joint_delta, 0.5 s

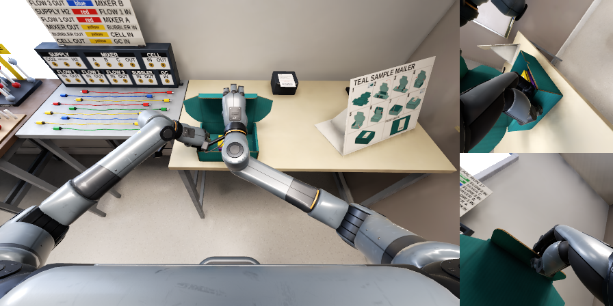R joints 25 24 -55 97 -69 -60 96, 614 1 1096, 91 0 -43, 43 0 91, 2, tips 17 41 121, 25 60 124, 6 60 123, -14 60 120. L joints 21 44 -33 108 65 -58 -59, 557 124 909, 37 -1 -93, 1 100 0, 4, tips 17 -40 121, 25 -59 124, 6 -60 124, -14 -60 121. Torso joints 739. Base. Head 0 55. Camera 122 0 1483, 57 0 -82, 0 -100 0

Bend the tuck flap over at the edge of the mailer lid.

R444488529668638455317529t500482503i501512500m500511501r500511501 L501499498497498500500496t504480491i499514494m500508497r500503499 B500500500
